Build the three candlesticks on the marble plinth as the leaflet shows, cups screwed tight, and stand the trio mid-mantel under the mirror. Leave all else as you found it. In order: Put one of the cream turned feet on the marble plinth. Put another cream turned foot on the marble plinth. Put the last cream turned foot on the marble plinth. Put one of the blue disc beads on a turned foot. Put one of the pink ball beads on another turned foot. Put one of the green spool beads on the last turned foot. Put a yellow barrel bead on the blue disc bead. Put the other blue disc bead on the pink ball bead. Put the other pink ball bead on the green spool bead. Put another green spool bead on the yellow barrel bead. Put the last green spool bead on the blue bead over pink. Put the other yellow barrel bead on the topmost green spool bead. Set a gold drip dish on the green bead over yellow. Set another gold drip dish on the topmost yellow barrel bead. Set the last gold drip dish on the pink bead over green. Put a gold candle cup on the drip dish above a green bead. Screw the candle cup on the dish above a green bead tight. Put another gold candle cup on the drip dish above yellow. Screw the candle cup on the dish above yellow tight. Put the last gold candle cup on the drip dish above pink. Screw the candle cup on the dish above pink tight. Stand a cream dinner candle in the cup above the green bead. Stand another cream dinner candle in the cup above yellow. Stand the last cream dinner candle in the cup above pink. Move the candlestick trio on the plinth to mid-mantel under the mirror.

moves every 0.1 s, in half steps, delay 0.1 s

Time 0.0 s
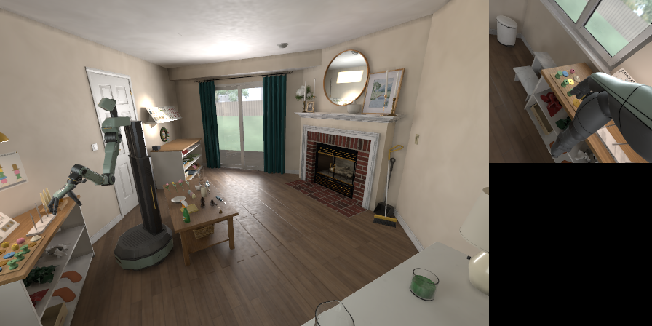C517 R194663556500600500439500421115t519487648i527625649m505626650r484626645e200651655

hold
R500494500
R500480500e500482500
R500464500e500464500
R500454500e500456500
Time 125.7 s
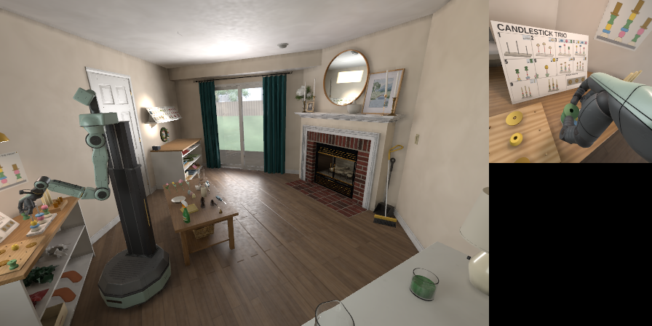C517 R117672559489594469407501536016t522532629i524580630m508554576r487552567e219660608

R467484555502506501500
R478496536502504501500
R488510516
R496514507
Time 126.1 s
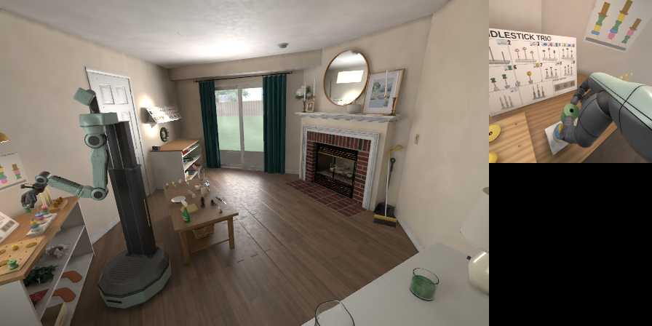C517 R109669571487594470408501540016t522532629i524580630m508554576r487552567e215659608

R499510502
hold
hold
Rt502507497
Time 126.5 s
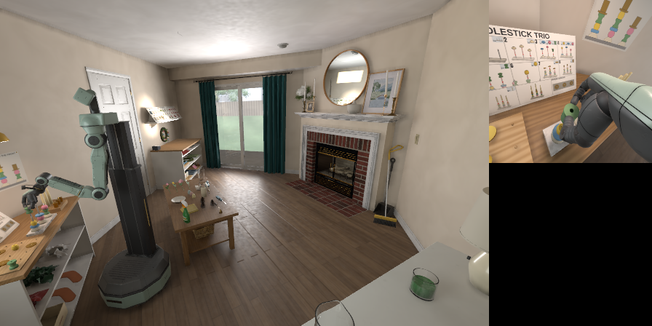C517 R109671572487595470409500540016t522532629i524580630m508554576r487552567e215660608

hold
hold
R502504501
R502510501499500497500
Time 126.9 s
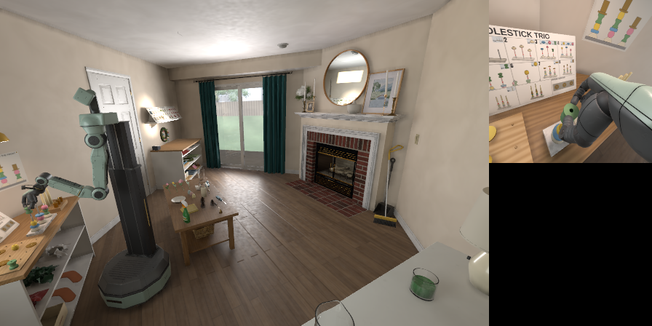C517 R109671572487595470409500540016t524532629i524580630m508554576r487552567e215660608

R500514500
R500512500
R500516500
R500522500
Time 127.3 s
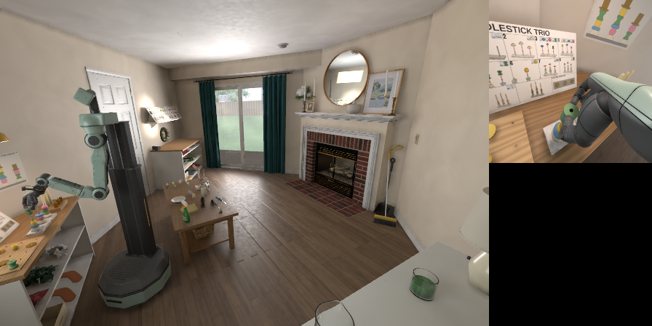C517 R109673572488595470409501540016t524532629i524580630m508554576r487552567e216660609

R502536501
R502548501
R500548500
R500536500
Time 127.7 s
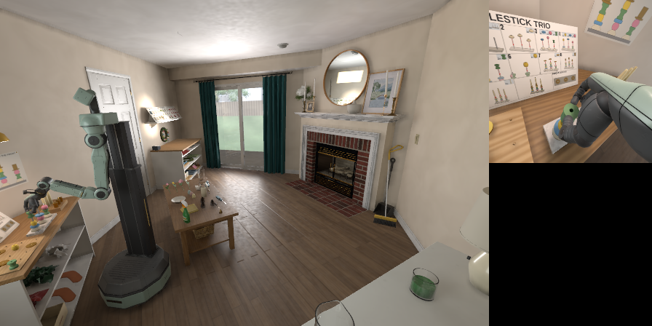C517 R109681572488595470409502540016t524532629i524580630m508554576r487552567e219660610

R500526500
R501518498t500506498i501493497
R501508498t500502499i500498499
R500502500t500499500i500501500
